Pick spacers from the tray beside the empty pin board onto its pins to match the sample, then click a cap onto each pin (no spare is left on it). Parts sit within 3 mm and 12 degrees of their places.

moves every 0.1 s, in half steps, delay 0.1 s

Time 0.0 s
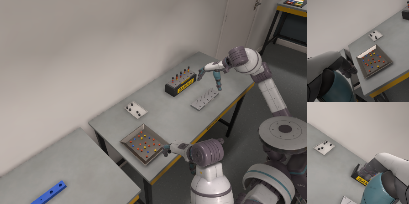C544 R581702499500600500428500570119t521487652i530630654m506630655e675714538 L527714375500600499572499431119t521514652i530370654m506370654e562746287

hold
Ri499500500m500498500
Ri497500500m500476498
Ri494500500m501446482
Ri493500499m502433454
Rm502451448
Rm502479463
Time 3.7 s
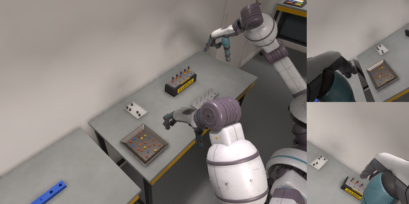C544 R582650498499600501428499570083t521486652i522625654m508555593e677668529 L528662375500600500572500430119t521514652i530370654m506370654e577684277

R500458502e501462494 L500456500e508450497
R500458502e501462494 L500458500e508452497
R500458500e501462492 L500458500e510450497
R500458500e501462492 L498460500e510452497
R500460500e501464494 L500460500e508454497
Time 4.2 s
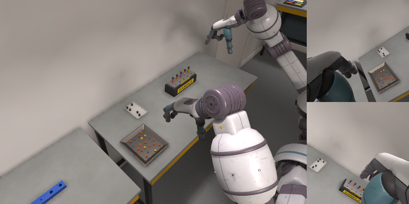C544 R582638498499600501428499570083t521486652i522625654m508555593e678658527 L528650375500600500572500430119t521514652i530370654m506370654e579671276

R500462500e502464496 L500462500e506458497
R500460500e501464494 L500460500e506454497
R500462502e502464496 L500462500e506454497
R500458500e501460494 L500456500e508450497
R500456500e501460494 L500456500e508450497
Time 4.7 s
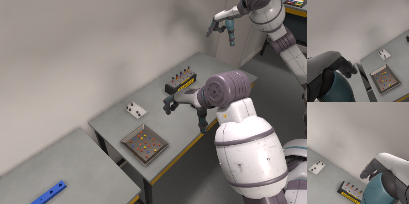C544 R582628498499600501428499569083t521486652i522625654m508555593e678648526 L528640375500600500572500430119t521514652i530370654m506370654e581659276

R500454500e499458492 L500456500e510448497
R500456500e499460492 L500456500e510450497
R500460500e499462494 L500458500e508452497
R500460500e501462494 L500460500e508452497
R500458500e501460494 L500460500e508452497
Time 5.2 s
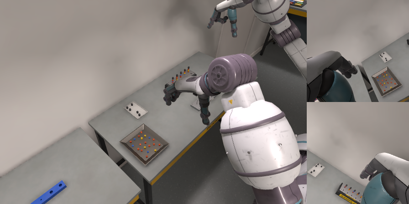C544 R582616498499600501428499570083t521486652i522625654m508555593e678638524 L528628375500600500572500430119t521514652i530370654m506370654e584645275

R500458500e499462492 L500458500e508450497
R500460498e499462494 L500460500e509450495
R500464500e501464494 L500462500e509450495
R498468502e504466496 L500466500e507454495
R498474502e504470498 L498472500500500500500e507458493
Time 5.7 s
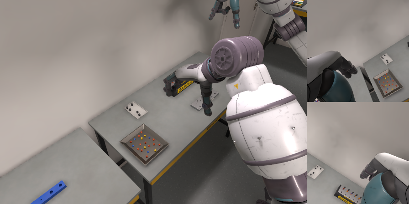C544 R582605498499600501428499569083t521486652i522625654m508555593e678627522 L528617375500600500572500430119t521514652i530370654m506370654e586631274

R498480502e502478498 L498480502e505466493
R498490502498500498500e500488498 L498490502e504478498
R496498502 Le500492500
R496498502 L496498502500500500500
hold
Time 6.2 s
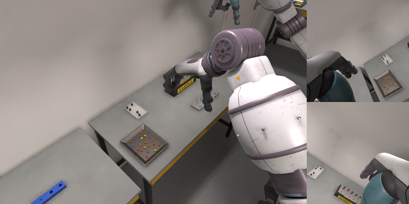C544 R581602499500600500428500570083t521486652i522625654m508555593e678623521 L528614375500600499572499430119t521514652i530370654m506370654e587624273

R502498500
L504496498
hold
B501501500
B503503501
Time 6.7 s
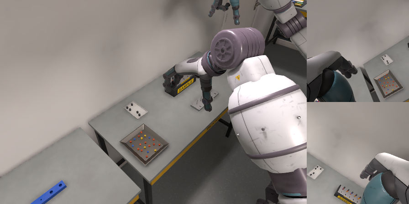C544 R581602499500600500428500570083t521486652i522625654m508555593e678623522 L528614375500600499572499430119t521514652i530370654m506370654e587623273

B506507503
R496500498 B510512504
B514516505
B517520506
B520523508
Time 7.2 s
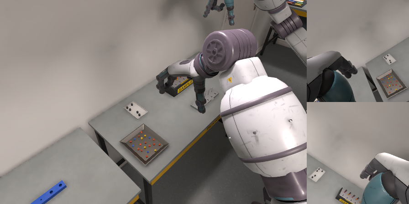C544 R573602497499600500427500569083t521486652i522625654m508555593e671623521 L521613372500600499573500431119t521514652i530370654m506370654e582623271

B523526509
B525529510
B527532510
B529534511
B531536512
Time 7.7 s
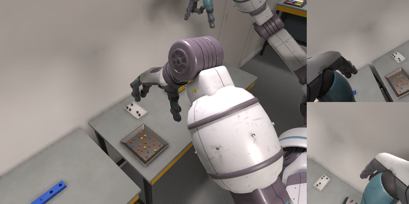C544 R548602490499600500425500566083t521486652i522625654m508555593e647622517 L501613364500600499575500434119t521514652i530370654m506370654e567623265

B532538512
B533538512
B533538513
B533539513
B533539513
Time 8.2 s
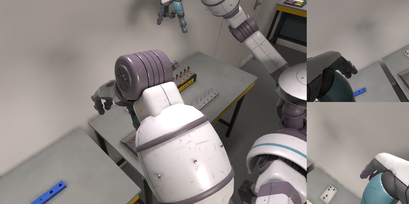C544 R516602479500600500422500562083t521486652i522625654m508555593e614622512 L474614351500600500578499438119t521514652i530370654m506370654e546624256

B532537512
B530536512
B529534511
B528532510
B525529510
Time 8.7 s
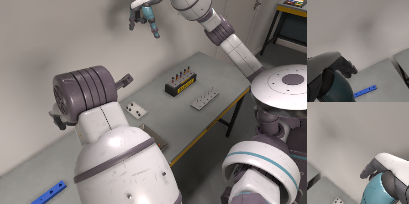C544 R486602468500600500419500559083t521486652i522625654m508555593e582622504 L450614338500600500581499441119t521514652i530370654m506370654e526624246

B522526509
B520523508
B517519506
B514516505
B510512504
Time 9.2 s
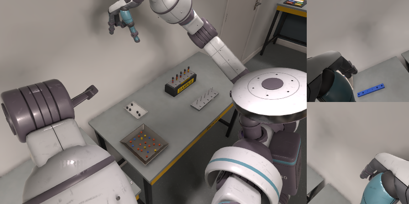C544 R466602459500600500417500556083t521486652i522625654m508555593e560622499 L434614328501600500583499444119t521514652i530370654m506370654e512623238

B506508503
B503503501
hold
hold
hold
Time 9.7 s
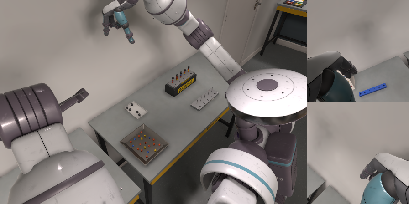C544 R463602458500600500417500556083t521486652i522625654m508555593e554622497 L431614326500600500583499444119t521514652i530370654m506370654e509623236

hold
hold
hold
hold
hold
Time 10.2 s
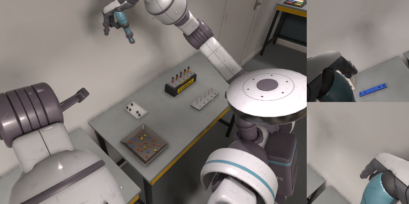C544 R462602458500600500417500556083t521486652i522625654m508555593e555622497 L431614327500600500583499444119t521514652i530370654m506370654e509623236

R504514500t500501500i499499500e513500511
R506534497t500504501i499495500e529500523
R508560497500498500500t500507501i500493500e546498535
R511580495t500509501i500493499e561494541
R515594494500498502500t500511501i500494499e565496543
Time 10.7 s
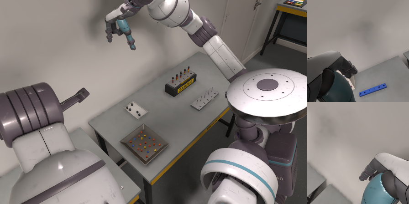C544 R464612457500600501417499555074t522492653i521617656m508555593e560622501 L431614327500600500583499444119t521514652i530370654m506370654e509624236

R515600494500496502500t500511500i500493499e549518543
R515604492498494502500t500511500i500492500e531542543
R513606492t500511500i500490496
R511604495500496500500t500509498i501490491
R511604493500496500500t501510491i502490485
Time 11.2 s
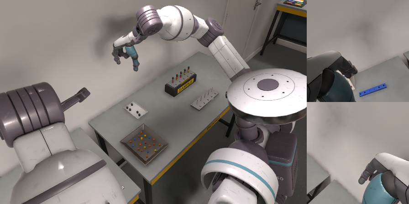C544 R468639455498600501415498552050t522509653i522603653m508555593e571628512 L432614327500600500583500444119t521514652i530370654m506370654e509624236

R515604492500496500500t502510485i503491484e515550528
R515602492500496502500t502510482i502491490e515550526
R515602492500496502500t501507488i501491496e515550526
R515602492500496502500t500507494i501490499e512552521
R515606492500496500500t500509498i501489500e513556523
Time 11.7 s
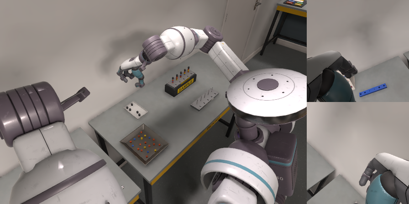C544 R471667453496600502413496549026t524524634i525587635m508555593e575642520 L432613327500600500583500444119t521514652i530370654m506370654e509623236

R513602492500496500500t500509500i501490500e512550519
R513602492500496500500t500507500i500495500e512554519
R513604494500496502500t500506500i500497500
R515606492500496502500t500508500e508574515
R513600492500496502500t500497499i500497499m500500499
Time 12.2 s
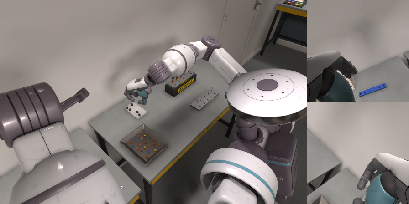C544 R475696452495600503411494546009t524536634i526577636m508555593e578658525 L432614327500600500583499444119t521514652i530370654m506370654e508624236

R513604492500496500500t501498499i501496499m500500496
R515606494500496502500t500499500i500499500m500499500e513558509
R513604492500496502500t500503500m500500501e513554509
R515602492500496502500t500504500e513556505
R515602492500496502500t500501500e512558503
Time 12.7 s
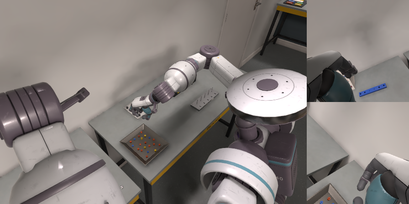C544 R478721450494600503410493543007t524537633i527574635m508554592e580675527 L431614327500600500583499444119t521514652i530370654m506370654e508624236

R515602494500496502500t500502499i500498499m500500499e514558502
R513606494500496502500t500501500i500501500m500500501e512560501
R513602492500496502500i500500499m500500501e514558498
R513598492500496502500t500502500i500501500e512556497
R511588495500496502500t500502500e514552496
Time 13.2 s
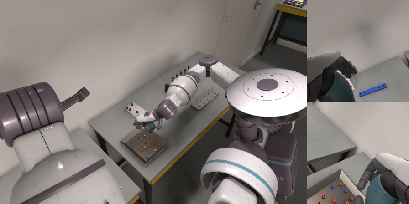C544 R482752448492600503408492539005t524539633i527575635m508554593e583691527 L431613327500600500583500444119t521514652i530370654m506370654e509624236

R509570495e507542495
R506542497e504524496
R504522498
hold
hold
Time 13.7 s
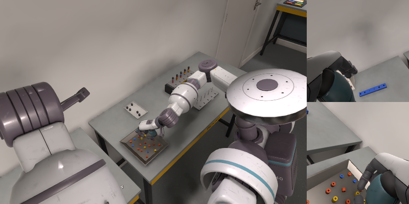C544 R484765447492600503408491538003t525541633i527575635m508554593e585700526 L431614327500600500583499444119t521514652i530370654m506370654e509624236

hold
R498512502
R496526502
R496542502
R496548502500500502500e501524494
R498544500e501520494
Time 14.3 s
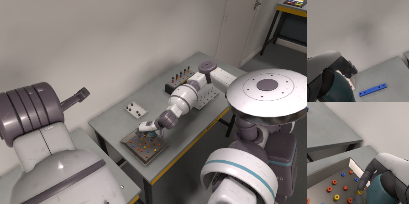C544 R483770447492600503408491538003t525541633i527575635m508554593e585703526 L432614327500600500583499444119t521514652i530370654m506370654e509624236

R498534500
R500524500
R502518500
R500510500
hold
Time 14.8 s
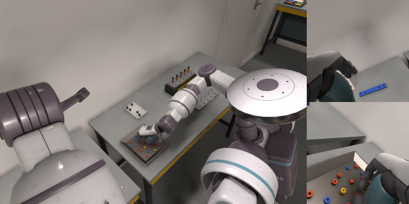C544 R483778448491600503408491538003t525541633i527575635m508554593e586707525 L432614327500600500583499444119t521514652i530370654m506370654e509623236

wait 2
Rt499503500i500497500
Rt499504500i500496500
Ri501496500
Rt500504500i500496500
Ri500496500
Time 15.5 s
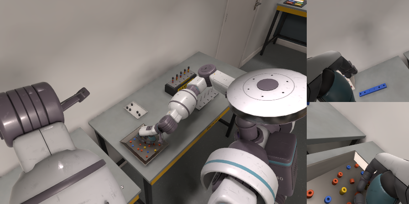C544 R483779448491600503408490538000t524544633i527572635m508554593e586708525 L432614327500600500583499444119t521514652i530370654m506370654e509623236

Rt501499500i499500500
Rt501501499i501498499m500500498
Rt501502498i501497498m500499496
R500496500
R500488500t500503499m500500496
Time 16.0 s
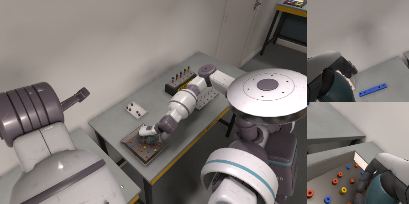C544 R483779448491600503408490538000t524544633i527570635m509554591e586707525 L432614327500600500583499444119t521514652i530370654m506370654e509623236

R505480505m500500496
R514472513m500500496
R531470527500504500500i500497499m500500496e534474518
R554472548500508500500e566472527
R572476562500512500500t500504498m500500497e588474528
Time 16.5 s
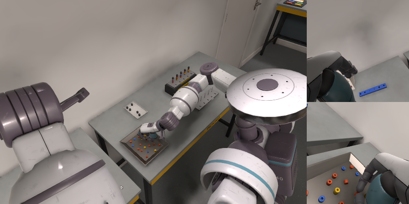C544 R486773451491600503408490539000t524545633i527570635m509554585e590704527 L431614327500600500583499444119t521514652i530370654m506370654e509623236

R581478569500516500500e600476527
R583480573500518500500i501496498m500501498e605476522
R583484573500516498500e609476515
R581486573502516498500e610474511
R581486573502516498500e611472505
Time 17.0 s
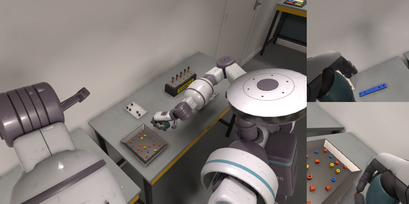C544 R507768469491599504415490551000t524545633i527570636m509555581e618697534 L432614327500600500583500444119t521514652i530370654m506370654e509624236

R583488571500516498500e615470499
R583488571500518498500e618468494
R583488573500518500500
R583488573500516500500
R583490573502516498500
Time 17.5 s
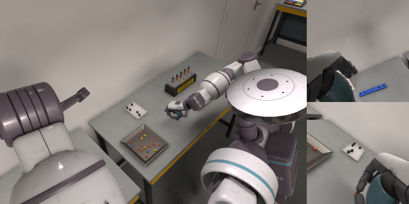C544 R527764487492600506423490563000t524545633i527570636m509555581e650689532 L432613327500600500583500444119t521514652i530370654m506370654e509623236

R581490573502516498500
R581490571500518500500
R581490573500518500500
R583492573502516500500
R583492573502516498500
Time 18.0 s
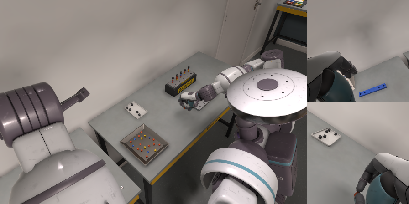C544 R552761509493600507435490575000t524545633i527570636m509555581e680681522 L431614327500600500583500444119t521514652i530370654m506370654e509624236

R581494571500516500500e584472446
R576496568500514500500e578476445
R565498557500512500500e561484453
R547500541
R525502525
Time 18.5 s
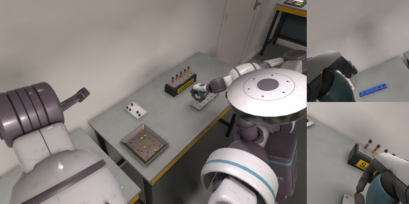C544 R573760527494600508445490583000t524545633i527570636m509555581e702674508 L432613327500600500583500444119t521514652i530370654m506370654e509623236

R509502511
hold
hold
hold
R498504500
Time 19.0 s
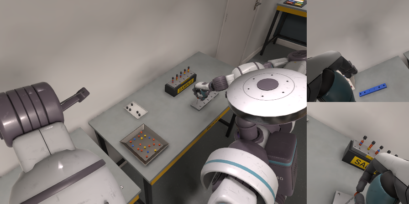C544 R576760530494600508446490583000t524545633i527570636m509555581e705672505 L431614327500600500583499444119t521514652i530370654m506370654e509623236

R498510502
R498514502
R498514500
R500514500
R500514500
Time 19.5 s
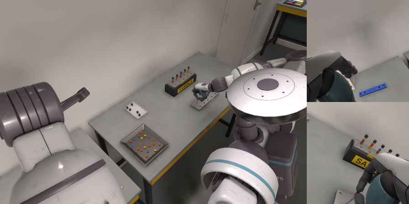C544 R576763530494600508446490583000t524545633i527570636m509555581e704673506 L431614327500600500583499444119t521514652i530370654m506370654e509623236

R500520500
R500528500
R500534500
R500536500
R500532500
